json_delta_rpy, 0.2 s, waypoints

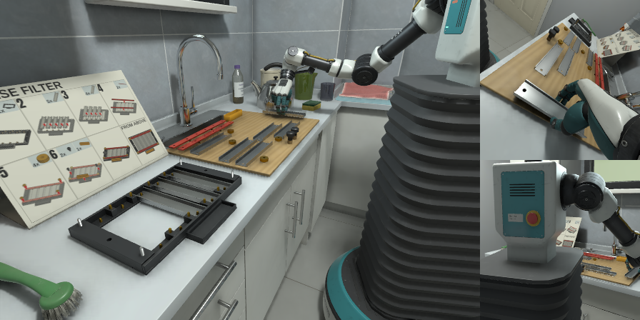R 489 -377 40, 0 0 -100, 35 94 0, 33, tips 15 23 124, 23 71 125, 6 70 125, -10 41 58, -21 40 53. Base. Camera 500 825 359, 14 -89 -43, -99 -15 -2

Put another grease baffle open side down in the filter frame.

{"arm": {"position": {"x": 3.7, "y": 3.9, "z": 36.1}, "rotation": {"roll": 0.1, "pitch": 0.1, "yaw": -1.5}, "grip": 0.19, "thumb": {"thumb_x": 1.6, "thumb_y": 16.1, "thumb_z": -3.7}, "index": {"index_x": -0.6, "index_y": -7.5, "index_z": -1.7}, "middle": {"middle_x": 0.2, "middle_y": -8.3, "middle_z": -2.9}, "ring": {"ring_x": -1.0, "ring_y": 1.0, "ring_z": -1.0}, "little": {"little_x": 0.0, "little_y": 1.0, "little_z": -2.0}}, "base": {"forward": -0.1, "left": -0.1, "turn_left": 0.0}}
